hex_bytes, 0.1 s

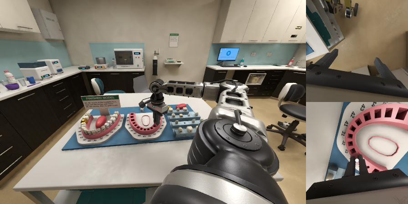R 21 370 461, 0 100 0, -67 0 74, 12. L -444 46 -166, 0 100 0, -53 0 -85, 110. Base. Head -58 28. Camera 1287, 0 47 88, 100 0 0

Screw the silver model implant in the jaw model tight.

7FF7FE805800800ADEEBF800800800800800800000800800800800800
